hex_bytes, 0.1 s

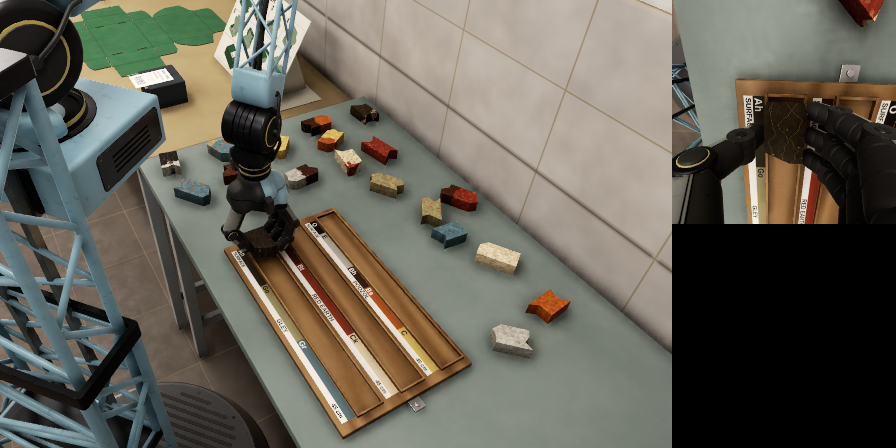R -126 830 828, 0 100 0, 86 0 51, 40, tips 0 -32 176, 30 31 178, 0 31 178, -30 31 178. Base. Camera 889, 3 69 73, 100 -4 0

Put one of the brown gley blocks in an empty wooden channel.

8097FF83D800800800D78800800800800800800800800800800800800800800800
